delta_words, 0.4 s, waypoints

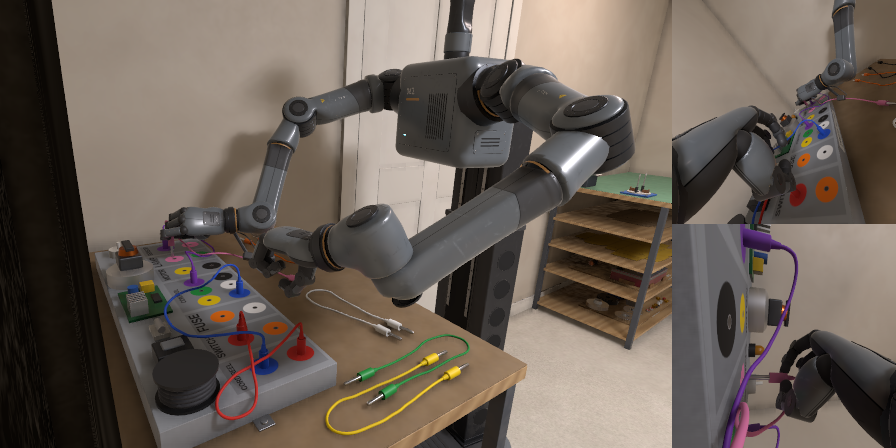R -387 310 916, -89 37 27, -43 -44 -79, 0, tips 16 35 107, 25 57 108, 6 45 63, -14 43 57. L -90 272 600, -41 87 28, 71 50 -50, 9, tips 17 -28 107, 26 -64 109, 6 -44 75, -13 -40 67. Base. Camera 408, 1 28 96, 100 -4 0

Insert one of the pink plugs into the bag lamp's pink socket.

R right 1 up 1 away 2 tipaway 1t503507497i499493496m500500501r500500500 L right 0 open 1t500500500i500499500m500500500r500500500 B500500500
